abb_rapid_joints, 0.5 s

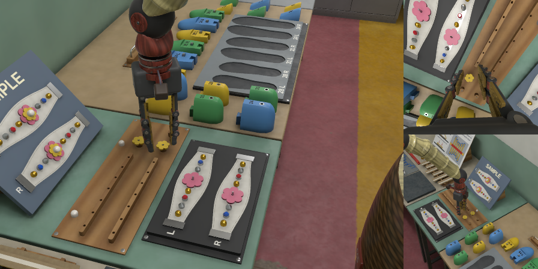R joints 17 29 34 79 1 38 46, 622 -174 67, 0 1 -100, 89 46 0, 38. Torso joints 257. Camera 362 523 651, 19 -77 -62, -97 -23 0
MoveAbsJ [16.6,29.1,33.8,79.3,0.6,37.7,45.7], vmax, fine, tool0;
g_MoveTo 38.2;
Set_torso [257.3];

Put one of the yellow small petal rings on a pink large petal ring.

MoveAbsJ [17.6,39.0,29.0,67.9,0.4,43.4,44.8], vmax, fine, tool0;
